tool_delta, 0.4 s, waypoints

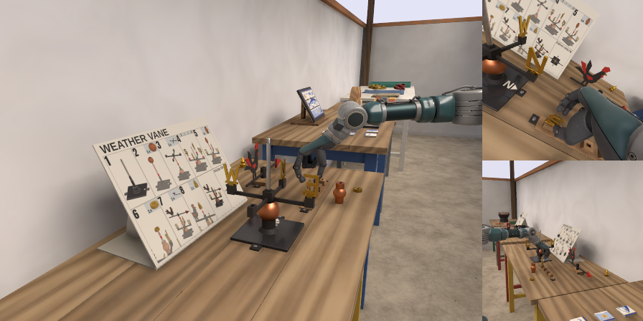R 198 342 966, -7 99 -14, -90 0 43, 26, tips 15 26 124, 24 67 125, 7 67 125, -10 40 66, -21 39 59. Base. Camera 429, -1 28 96, 100 2 0

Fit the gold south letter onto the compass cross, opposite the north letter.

R500500519500500500499t500500500i500500500m500500500r500501500l500500500 B500500500
